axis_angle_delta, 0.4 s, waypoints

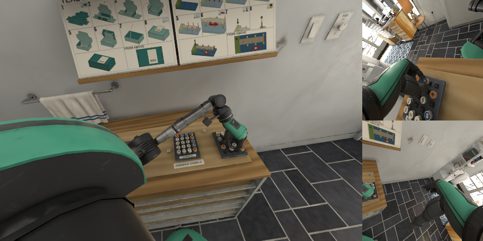R 482 -73 1281, 0 0 -100, 100 0 0, 96, tips 15 -12 123, 21 106 124, 4 106 125, -13 107 122, -28 104 102. L 505 158 816, 0 1 -100, -4 100 1, 5, tips 15 -33 124, 16 -62 125, 7 -45 63, -10 -42 56, -22 -42 51. Base. Head 43 34. Camera 129 60 1284, 51 56 -65, 67 -73 -10

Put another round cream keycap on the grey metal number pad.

right position: 0.0 0.0 0.0
left position: 0.3 0.1 -1.9; rotation: 0.00 -0.01 1.00 1.2; gripper: 0.0; thumb: 0.2 -1.0 -0.3; index: 0.1 1.0 -0.3; middle: 0.0 0.0 0.0; ring: 0.0 0.0 0.0; little: 0.0 0.0 0.0
base: 0.0 0.0 0.0
